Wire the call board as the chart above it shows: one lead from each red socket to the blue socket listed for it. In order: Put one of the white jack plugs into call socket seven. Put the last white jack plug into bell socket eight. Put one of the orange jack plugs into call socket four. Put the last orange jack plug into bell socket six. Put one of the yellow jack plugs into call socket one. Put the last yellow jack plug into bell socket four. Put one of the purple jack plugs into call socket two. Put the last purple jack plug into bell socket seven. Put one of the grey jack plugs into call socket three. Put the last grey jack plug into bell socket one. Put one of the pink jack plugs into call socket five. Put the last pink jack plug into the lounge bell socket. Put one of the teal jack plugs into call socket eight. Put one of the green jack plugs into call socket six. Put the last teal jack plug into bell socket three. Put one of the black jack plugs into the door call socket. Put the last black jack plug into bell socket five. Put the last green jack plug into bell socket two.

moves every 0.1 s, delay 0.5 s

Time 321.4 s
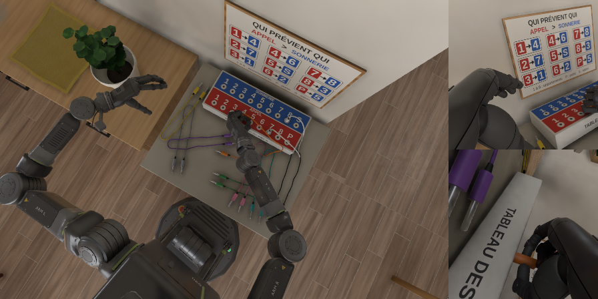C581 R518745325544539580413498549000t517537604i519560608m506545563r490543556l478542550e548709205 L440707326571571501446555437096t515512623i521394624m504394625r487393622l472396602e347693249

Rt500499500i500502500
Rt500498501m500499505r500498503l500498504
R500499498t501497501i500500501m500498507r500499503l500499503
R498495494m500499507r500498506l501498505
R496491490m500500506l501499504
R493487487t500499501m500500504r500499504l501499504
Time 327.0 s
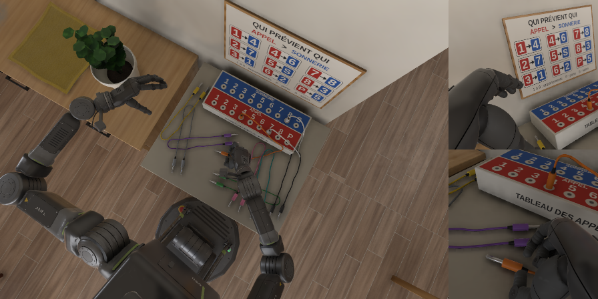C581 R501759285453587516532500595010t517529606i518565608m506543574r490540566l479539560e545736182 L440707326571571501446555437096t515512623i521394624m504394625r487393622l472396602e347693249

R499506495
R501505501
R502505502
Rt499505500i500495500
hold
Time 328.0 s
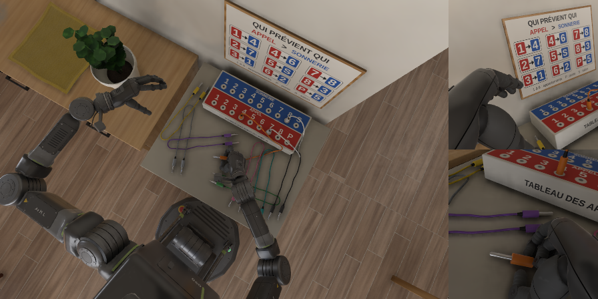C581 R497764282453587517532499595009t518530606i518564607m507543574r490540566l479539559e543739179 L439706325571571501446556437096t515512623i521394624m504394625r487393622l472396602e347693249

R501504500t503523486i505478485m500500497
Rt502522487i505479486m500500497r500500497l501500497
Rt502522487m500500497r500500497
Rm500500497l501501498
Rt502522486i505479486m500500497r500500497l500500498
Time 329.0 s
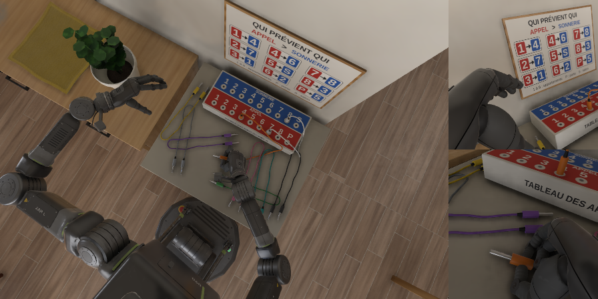C581 R498764282453587517532499595000t519536605i519558606m507543568r490540561l479539555e543739179 L440706326571571501446556437096t515512623i521394624m504394625r487393622l472396602e347693249

R506471508497491487500t500515491i503483490m500500497r500501497
R508470509497491485500t500510494i503487493m500501497l500501498
R510470511497490485500t500510495i502488494r499501499l500501499
R511470513497490485500m500501500r499502500
R512471514498490485500
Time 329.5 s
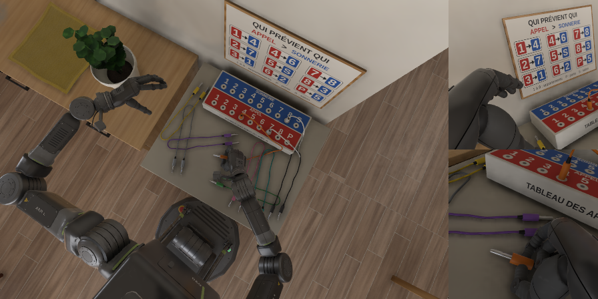C581 R498763283456589514529500596000t519537605i518558607m507544565r490541558l479540553e545736183 L440707326571571501446555437096t515512623i521394624m504394625r487393622l472396602e347693249

R513472514499490484500
R514474515499490484500
R515475516500490485500
R516478516501490485500t502513493i499487493e503466516
R517478517502490484500t502515491i499485491e506459514
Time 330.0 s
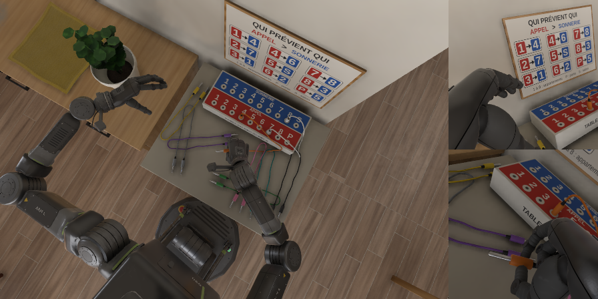C581 R503747288482598502511500599001t519535606i521558608m507545562r490543555l478541550e548721196 L440707326571571501446555437096t515512623i521394624m504394625r487393622l472396602e347692249

R518479517502490484500i501486491e505457512
R518481518503490485500t502511494i502489494e503459510
R518483518503490485500t502514493i503487493e500462508
R519484518504490485500t502516491i503485491e498466507
R520485519505489485500t502519489i504483489e497477505
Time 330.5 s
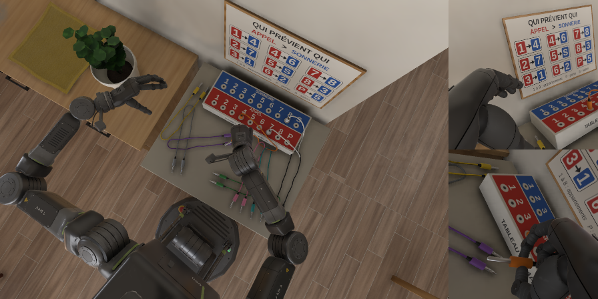C581 R512733297511599501492500600002t518535606i521558608m507545562r490544555l478542550e549704207 L440707326571571501446555437096t515512623i521394624m504394625r487393622l472396602e347693249

R521487519505489485500t502521487i505480486
R521488519506490486500t502522485i505478484
R521490519506490486500t502523485
R522493520507490486500
R522495520508490486500
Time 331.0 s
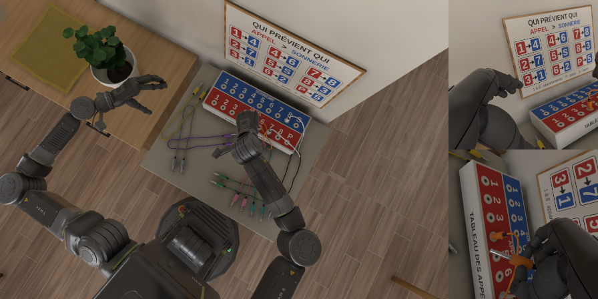C581 R522724308538592510473500596001t519535605i518558608m507545562r490544555l478542550e550683211 L440707326571571501446555437096t515512623i521394624m504394625r487393622l472396602e346692249

R522500519508490486500
R522505519508490487500
R520513517509490487500
R515522512509490487500t502520487i505479485
R509527505509490488500t502522485i505477483
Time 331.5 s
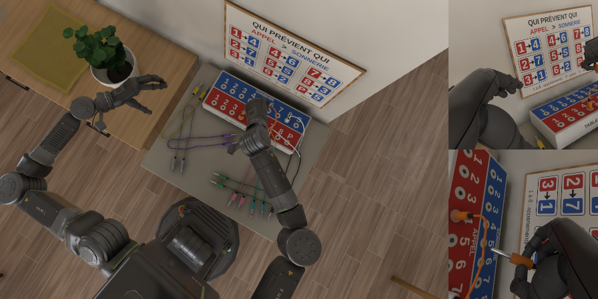C581 R535718320557577529455500589000t520536605i518558608m507545562r490544555l478542550e549679213 L440707326571571501446555437096t515512623i521394624m504394625r487393622l472396602e347693249

R504526500509491490500t502521487i505479485
R501522498507493492500t501517490i504482488r500500499l500501500
R500518498506495494500t500513493i503486491m500501499l500501499
R500511498504496496500t499510495i502488493
Rl501500500
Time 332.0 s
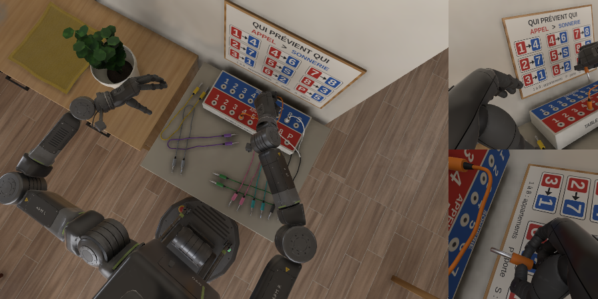C581 R545721330566557548441500581000t520536605i518558608m507545562r490544555l478542550e548686213 L440707326571571501446555437096t515512623i521394624m504394625r487393622l472396602e347693249

Rt500510495m500499501
hold
hold
R500500500503500503500
R501502501505500506500
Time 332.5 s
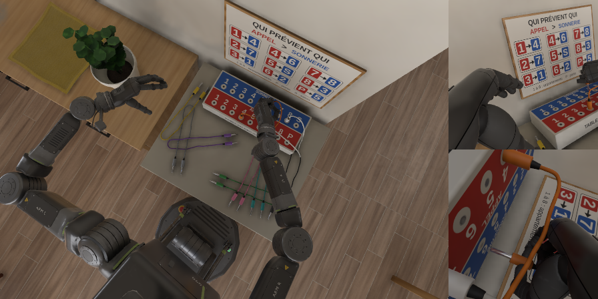C581 R546733332566539564430500572001t520536605i518558608m507546561r490543555l478543550e549698209 L440707326571571501446555437096t515512623i521394624m504394625r487393622l472396602e347693249

R501505500
R501505499502500501500
R500505499
R500506498
R499504497
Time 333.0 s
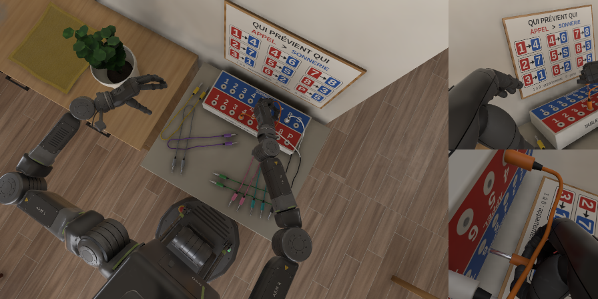C581 R546733332565539565430498571001t520535605i518558608m507545562r490543555l478542550e549699209 L440707326571571501446555437096t515512623i521394624m504394625r487393622l472396602e347693249

R498501496
hold
hold
hold
R500503498
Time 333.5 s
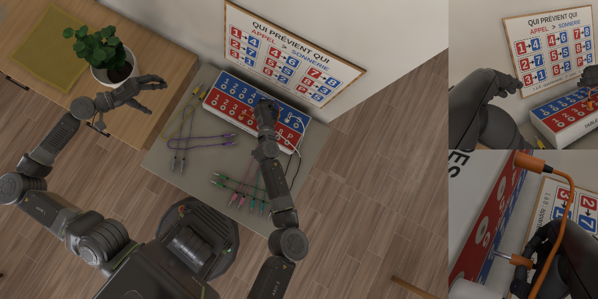C581 R546737332564539567430493571001t520535605i518558608m507545562r490543555l478542550e548704208 L440707326571571501446555437096t515512623i521394624m504394625r487393622l472396602e347693249

R500506498
R500507498
R501507498
R501509498t501513493i503486491r500500501l500499501
R502510498t501516492i504484490
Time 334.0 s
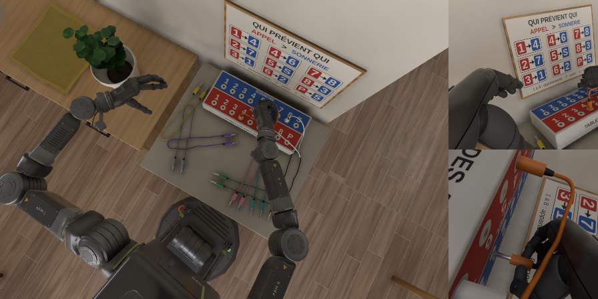C581 R546738331564539567430493571001t520535605i518558608m507545562r490543555l478542550e548705207 L440707326571571501446555437096t515512623i521394624m504394625r487393622l472396602e347693249

R502511497t501518490i504482488
R503513497t502520488i504480486
R503514497t503522486i505478483
R503514496i506477483
hold
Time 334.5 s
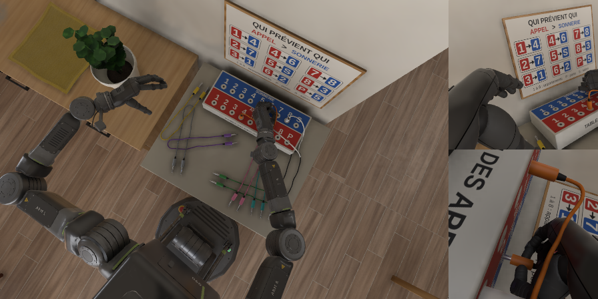C581 R546741331563538567430493571001t519535605i518558608m507545562r490543555l478542550e546707207 L440707326571571501446555437096t515512623i521394624m504394625r487393622l472396602e347693249

Rt504522486
hold
hold
R502504498
R501500499t503517490i504481488
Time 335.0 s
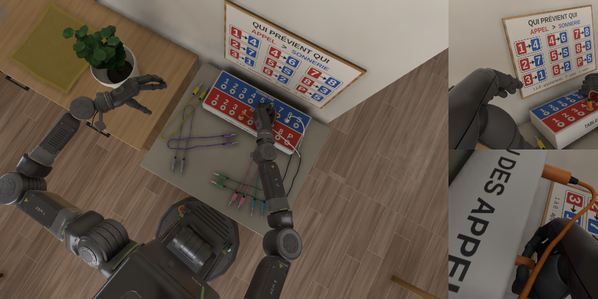C581 R546744331563538567430492571000t517537605i518558608m507545562r490543556l478541551e545710207 L439707326571571501446556437096t515512623i521394624m504394625r487393622l472396602e346693249

R501499499499500500500t501506497i501493497
Rt499500500i500500501
Rt499499500i500501500
Rt499498500i500501499
Rt500498501i500501499
Rt500495500i500505499m500499502r500499501l500499501
Rt500495500m500499506r500500503
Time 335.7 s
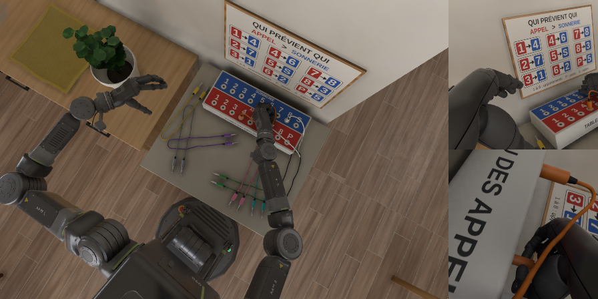C581 R546744331563539567430493571001t518536605i518558608m507545562r490543556l478541551e545709207 L440707326571571501446555437096t515512623i521394624m504394625r487393622l472396602e347693249

Rt500497500m500498507r500499504l501498505
Rm500499507r500497505l501499504
R499498499m500500506r500498506
R496494496i499499500r500500504l501500502
R493490492t500499500r500501503
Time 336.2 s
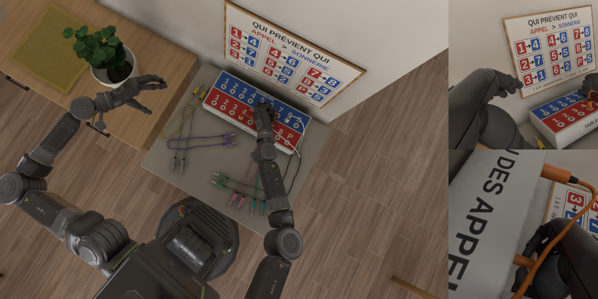C581 R546744331563539567430493571006t517532606i518562608m507545563r490543556l478541551e545709207 L440707326571571501446555437096t515512623i521394624m504394625r487393622l472396602e347693249

R491487488i500499500r500500502l500500502
R488486487m499500501l500500502
R490487488
R492489491l500500502
R496494495
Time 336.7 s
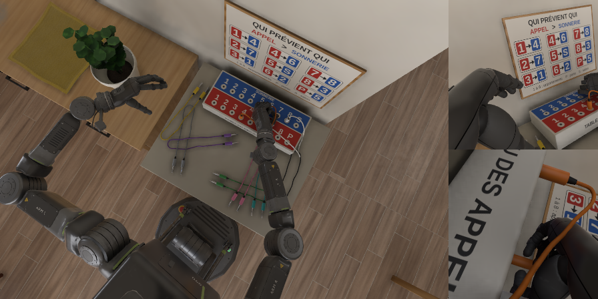C581 R545744331563539567430493571010t517529606i518566608m507543573r490541564l478539556e546709206 L440707326571571501446555437096t515512623i521394624m504394625r487393622l472396602e347693249

Rl501500501
hold
hold
R498490492
R496481485500500501500
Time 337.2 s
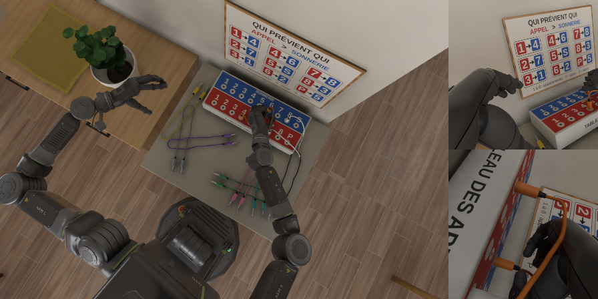C581 R540738325563539567430493571011t517529606i518565608m506543574r490541566l478539559e552708203 L440707326571571501446555437096t515512623i521394624m504394625r487393622l472396602e347693249

R501475477498498505500
R508473471495495511500t500500501e535467480
R518472465493493516500
R524473463493492519500
R525478465494492519500
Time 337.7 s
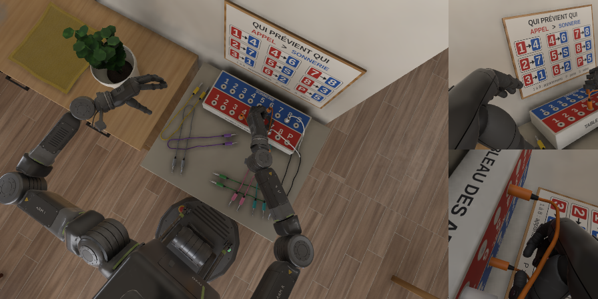C581 R539735323563539567430493571011t517529606i518565608m506543574r490541566l479539560e553708202 L440707326571571501446555437096t515512623i521394624m504394625r487393622l472396602e347693249

R523482470495493518500t500500499e524446472
R521486474496495517500e514437479
R519489480498497514500e503436490
R516491484499499511500
R516493486499499509500
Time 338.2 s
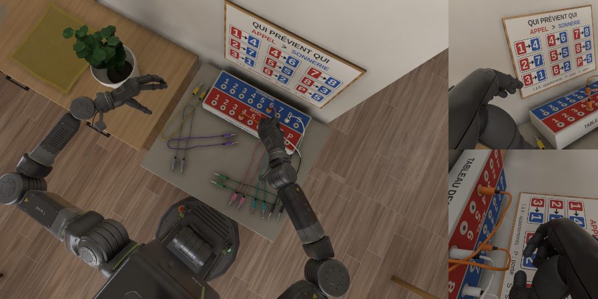C581 R545723309547557568426484565011t517529607i518565608m506543574r490541566l479539560e571692189 L440707326571571501446555437096t515512623i521394624m504394625r487393622l472396602e347692249

R516492486499499508500
R518492484499498510500e492472497
R525492476499497516500e502488487
R533490468499497521500e510498476
R536491464500498523500e517512469
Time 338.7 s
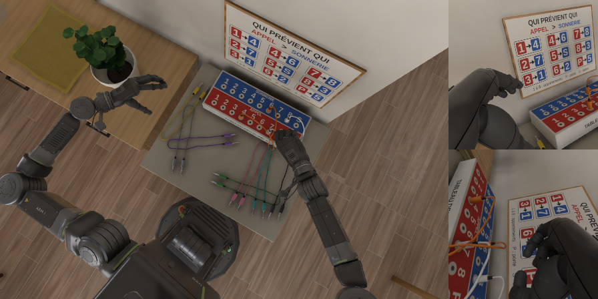C581 R555717296522571567428466560011t517529606i518565608m506543574r490541566l479539560e577662180 L440707326571571501446555437096t515512623i521394624m504394625r487393622l472396602e347693249

R535492466501499523500e519523469
R535495467502500524500e518529469
R533497469503500523500e515532471 Le500499500
R530500473503501520500e511531477
R526505477503502517500e508531480
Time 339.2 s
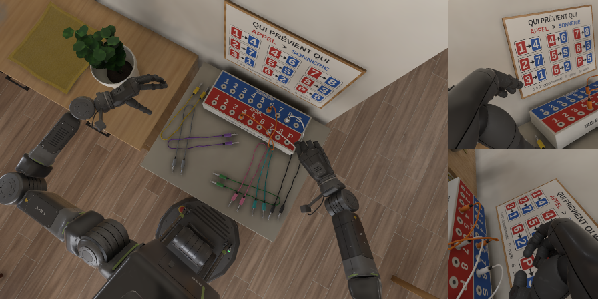C581 R565713286503574567435450558011t517529606i518565608m506543574r490541566l479539560e576649175 L440707326571571501446555437096t515512623i521394624m504394625r487393622l472396602e347693249

R519508484503502513500e505528486
R512509489502502509500e503522491
R506505495501501505500e501512496
R502501498
hold
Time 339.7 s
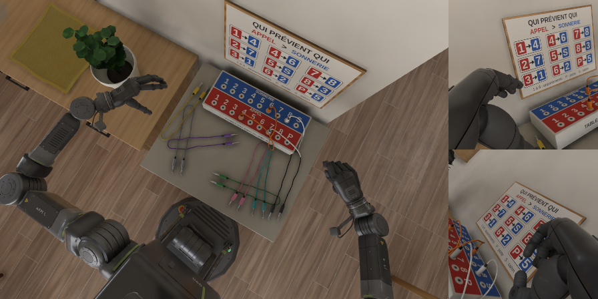C581 R583711268471566570463425555011t517529606i518565608m506543574r490541566l479539560e585664159 L440707326571571501446555437096t515512623i521394624m504394625r487393622l472396602e347692249

hold
hold
hold
Lm500502500
Li498500500m500519499r500511501l500502501
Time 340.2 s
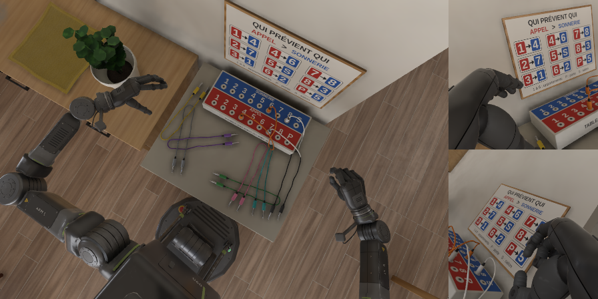C581 R588714264465560572473420554011t517529606i518565608m506543574r490541566l479539560e586673155 L440707326571571501446555437096t515512623i521394624m504394625r487393622l472396602e346692249

Li496500500m500544485r500542494l502524507
Li495500500m501555462r502563467l506554496
Lm502540456r503550448l507561468
Li498500500r502523457l505538455
Lm501504488l501511465
Lm501501494l500500486
Lm500500495r500500498l501500497
Lr500500498l501500498
